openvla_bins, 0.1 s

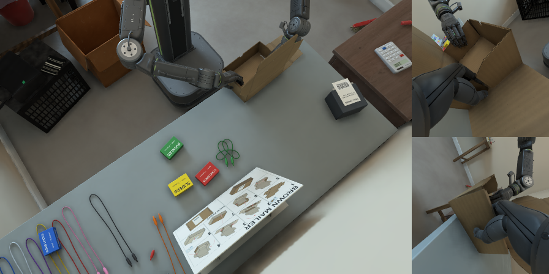R 120 -222 1274, 39 48 79, 66 -74 13, 14, tips 14 34 101, 18 63 105, 3 60 104, -11 66 102, -23 67 92. L 308 -341 1341, 2 37 93, 76 -60 23, 0, tips 15 -35 103, 17 -45 104, 3 -46 103, -11 -48 101, -23 -46 92. Base. Camera 1939, 1 -33 -94

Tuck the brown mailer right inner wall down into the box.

128 128 128 128 128 128 0 128 130 127 128 128 128 128 128 128 128 128 128 128 128 128 128 128 128 128 128 128 0 128 128 128 128 128 128 128 128 128 128 128 128 128 128 128 128 128 128
